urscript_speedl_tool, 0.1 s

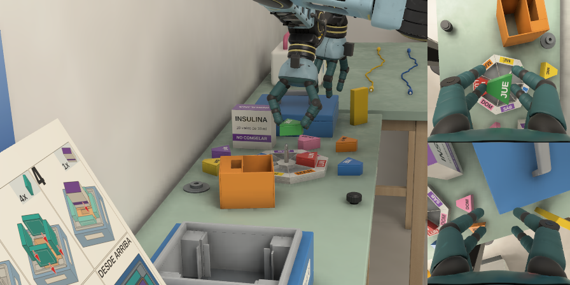R 268 413 1748, -9 99 9, 54 -3 84, 46, tips 19 -31 131, 19 31 131, -19 31 131, -19 -31 131. L 152 421 1491, -19 90 -38, -96 -8 27, 41, tips 19 29 131, 19 -29 131, -19 -29 131, -19 29 131. Base. Camera 545, -1 30 95, 100 4 0

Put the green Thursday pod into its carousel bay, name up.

speedl(in_tool([0.000, 0.000, 0.000, 0.00, 0.00, 0.00]), a=5) # right
rq_move(149) # right
set_thumb([0.000, 0.000, 0.000]) # right
set_index([0.000, 0.000, 0.000]) # right
set_middle([0.000, 0.000, 0.000]) # right
set_ring([0.000, 0.000, 0.000]) # right
speedl(in_tool([-0.034, 0.102, 0.026, 0.49, 0.05, -1.12]), a=5) # left
rq_move(162) # left
set_thumb([0.000, 0.000, 0.000]) # left
set_index([0.000, 0.000, 0.000]) # left
set_middle([0.000, 0.000, 0.000]) # left
set_ring([0.000, 0.000, 0.000]) # left
set_base([0.000, 0.000, 0.00])
